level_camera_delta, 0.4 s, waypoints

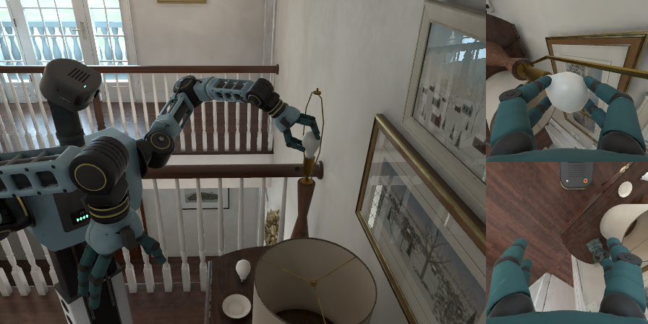R -203 498 457, 0 100 0, 68 0 73, 112, tips 19 -66 131, 19 66 131, -19 66 131, -19 -66 131. L 219 539 1056, 74 67 -11, 66 -75 -11, 43, tips 19 29 131, 19 -30 131, -19 -31 131, -19 31 131. Camera 1973, 1 51 86, 100 -1 0

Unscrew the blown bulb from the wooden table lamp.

R500500500500500500500 L502499497500401499485t500491498i500514497m500516497r500485496
